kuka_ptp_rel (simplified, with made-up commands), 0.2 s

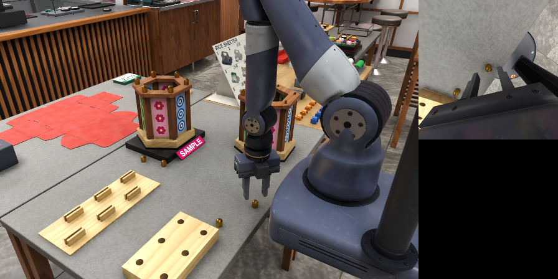R joints 3 48 134 -1 -1 43, 266 -9 49, -2 0 -100, -70 -71 1, 42. Torso joints 588. Base. Camera -20 666 628, 47 -73 -49, -84 -54 -1

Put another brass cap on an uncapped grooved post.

PTP_REL {A1 0.22, A2 2.93, A3 -0.66, A4 -0.89, A5 -2.22, A6 0.67}
